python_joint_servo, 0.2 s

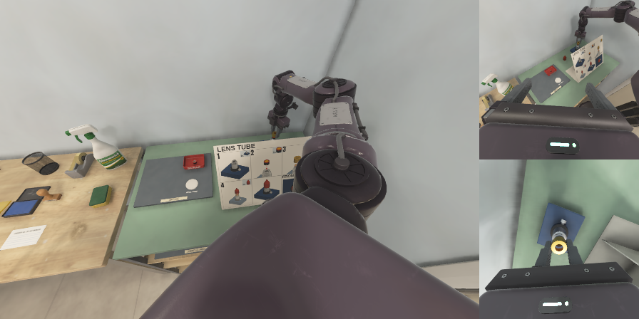R joints 79 76 -99 45 -73 12 -11, 379 -692 126, 1 0 -100, -95 30 -1, 29. L joints 107 58 -67 99 -70 43 -109, 488 108 564, 12 -81 -57, -99 -9 -7, 110. Torso joints 844. Base. Head -50 51. Camera 104 -61 709, 41 -49 -77, -77 -64 0
right.servo_j([1.375, 1.330, -1.722, 0.789, -1.281, 0.207, -0.199])
right.gripper.move(0.029)
left.servo_j([1.860, 1.015, -1.174, 1.736, -1.223, 0.752, -1.908])
left.gripper.move(0.110)
torso.move(0.844)
base.move(0.000, 0.000, 0.000)
head.move(-0.874, 0.882)

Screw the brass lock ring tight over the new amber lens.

right.servo_j([1.355, 1.307, -1.728, 0.759, -1.272, 0.229, -0.210])
right.gripper.move(0.000)
left.servo_j([1.860, 1.015, -1.174, 1.735, -1.223, 0.752, -1.909])
